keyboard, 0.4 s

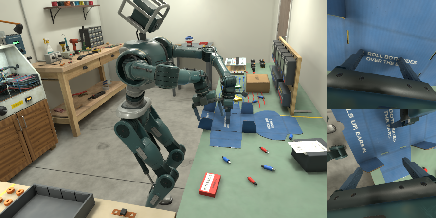R 194 520 1110, 26 96 -7, 93 -27 -26, 110. L 313 592 1222, 0 100 0, -28 0 -96, 95. Base. Camera 607, -3 39 92, 100 8 0

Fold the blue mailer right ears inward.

R> d46 r14 s13 x1
